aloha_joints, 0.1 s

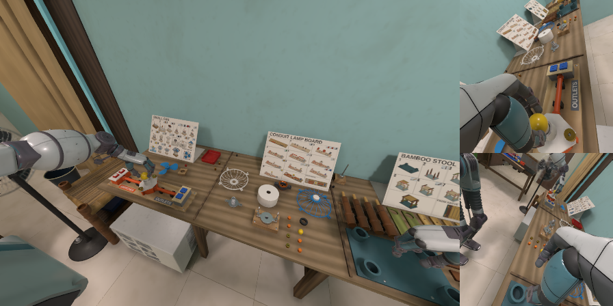R joints 72 85 -76 108 119 -63 -74, 485 -428 1019, 0 -1 -100, 8 100 -1, 27, tips 21 25 154, 22 91 155, 9 55 92. L joints 85 82 -100 70 139 -57 -90, 552 700 935, 2 1 -100, -56 83 0, 34, tips 21 -32 153, 34 -85 154, 9 -87 154. Torso joints 556. Base. Camera 128 29 1551, 76 27 -60, 34 -94 0
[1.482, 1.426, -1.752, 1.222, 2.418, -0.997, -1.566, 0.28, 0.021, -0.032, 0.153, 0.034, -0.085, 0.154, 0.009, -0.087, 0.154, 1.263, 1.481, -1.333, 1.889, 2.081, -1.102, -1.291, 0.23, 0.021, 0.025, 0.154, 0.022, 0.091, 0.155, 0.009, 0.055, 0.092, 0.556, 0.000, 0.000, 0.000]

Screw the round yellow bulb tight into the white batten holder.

[1.477, 1.405, -1.744, 1.188, 2.421, -1.058, -1.620, 0.16, 0.021, -0.044, 0.150, 0.033, -0.078, 0.153, 0.008, -0.081, 0.152, 1.264, 1.484, -1.332, 1.892, 2.081, -1.101, -1.291, 0.23, 0.022, 0.025, 0.154, 0.022, 0.091, 0.155, 0.009, 0.055, 0.092, 0.556, 0.000, 0.000, 0.000]
